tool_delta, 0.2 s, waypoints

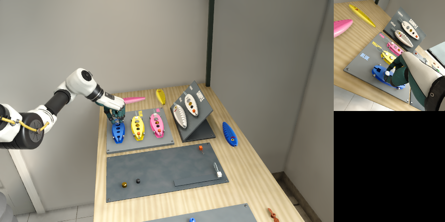R -221 603 900, 0 100 0, 98 0 19, 6, tips 15 31 125, 16 59 126, 6 45 65, -10 42 57, -22 41 52. Base. Camera 646, -2 53 85, 100 4 0

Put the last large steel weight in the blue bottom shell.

R499501507500500501494t501509498i501492497m500500500r500499501l501499501 B500500500
